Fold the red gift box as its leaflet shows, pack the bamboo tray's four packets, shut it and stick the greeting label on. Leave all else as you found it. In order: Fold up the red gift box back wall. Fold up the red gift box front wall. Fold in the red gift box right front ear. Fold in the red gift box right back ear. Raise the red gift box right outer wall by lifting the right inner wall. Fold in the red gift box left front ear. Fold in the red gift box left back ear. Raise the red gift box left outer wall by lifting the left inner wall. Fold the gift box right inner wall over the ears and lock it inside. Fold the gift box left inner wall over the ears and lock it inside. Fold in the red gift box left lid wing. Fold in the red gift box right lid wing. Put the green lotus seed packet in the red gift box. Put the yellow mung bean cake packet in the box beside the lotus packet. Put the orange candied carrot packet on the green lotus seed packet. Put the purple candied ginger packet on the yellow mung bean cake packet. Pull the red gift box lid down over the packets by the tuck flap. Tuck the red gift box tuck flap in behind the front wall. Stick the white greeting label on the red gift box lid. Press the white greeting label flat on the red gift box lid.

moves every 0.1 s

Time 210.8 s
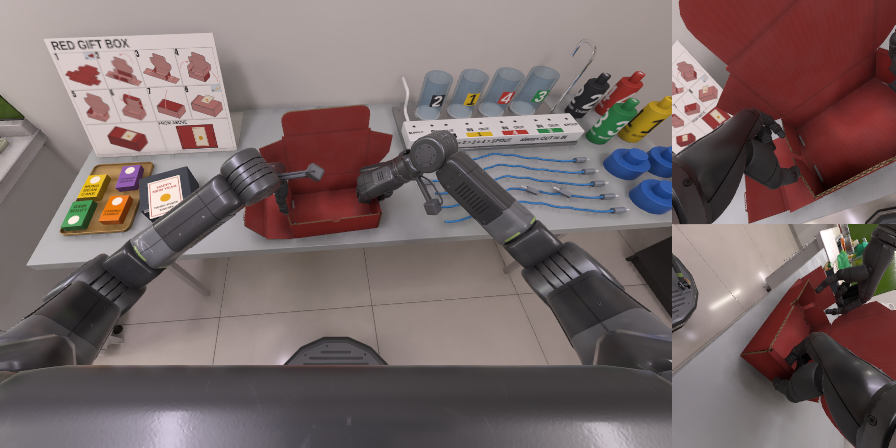C559 R518643351504594533401509486002t517535624i517553621m506549565r490543556l478542551e587606283 L464633344504600500511500401032t516486624i515420625m506456573r490460565l479460559e401609280 E500558

R501516499t500504499i500499500m500500501
Rt500499500i500501500
Rm500500501
hold
hold
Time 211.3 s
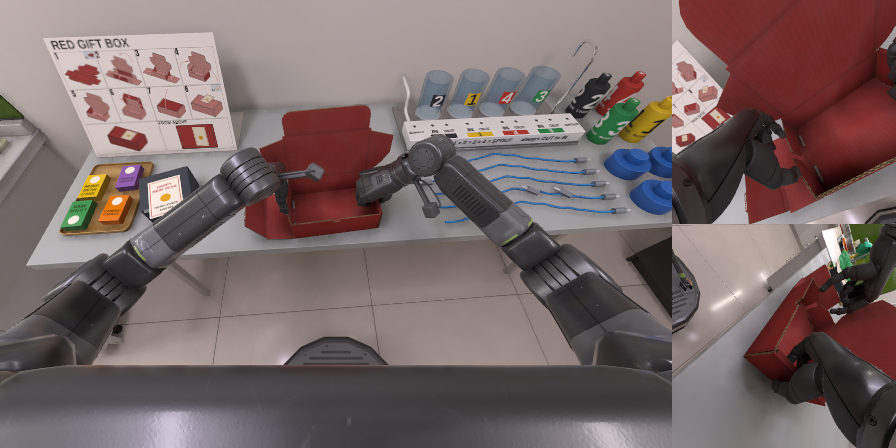C559 R518646350504595532401509486006t516531625i517554621m506550566r490544555l478542551e587607282 L465633344504600500511499401033t516487624i516420625m506456573r490460565l479460559e401609280 E500558

R503505500m500499501r500499502l500500501
Rt499503499i498510504m500493509r500497511l501497508
Rt499505499
Rt499509498i499504502m500495505r500498508l501499505
Rt499501500i500501501m500497504r500498505l500500502
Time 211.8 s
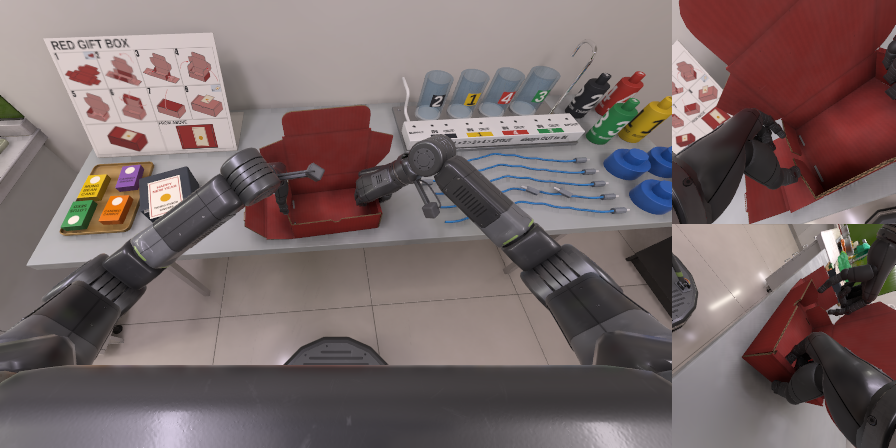C559 R518645350503594533401508486009t516530625i515563625m506545572r490541562l479539558e587607282 L465633344504600500511500401033t516486624i516420625m506456573r490460565l479460559e401609280 E500558

Rt499503499i500497500m500498502r500499505l500500501
R504508500i500497500
R505507500i500496500r500500504
Rt499503499i500496500
R505506500i500496500
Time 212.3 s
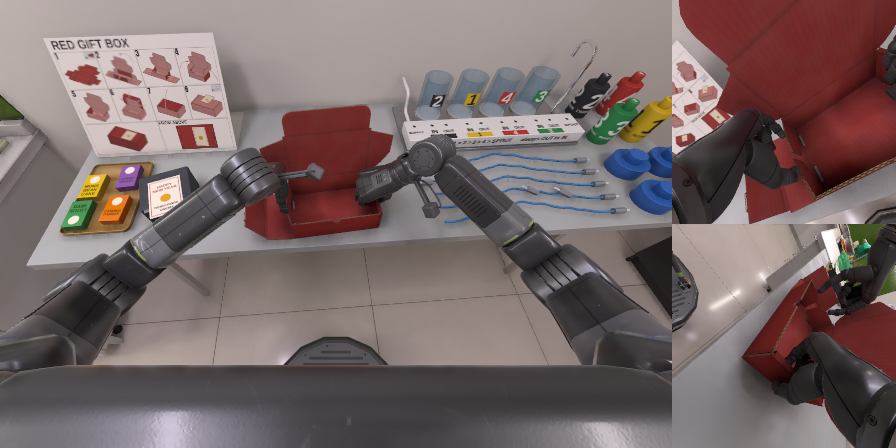C559 R518645350503594533401508486007t516529625i516557625m506545573r490540563l478539559e587607282 L465633344504600500511500401033t516486624i516420625m506456573r490460565l479460559e401609280 E500558

R505505501498500502500i500496500
R506503501498500503500i501496500
R506502501498500504500i501496500
R506502501498501506500t500504499i500498500
R505502500498501508500t501512497i501493497m500499499r500500501l501501499 Lt499502500i499498500m500500501r500500501l500501501
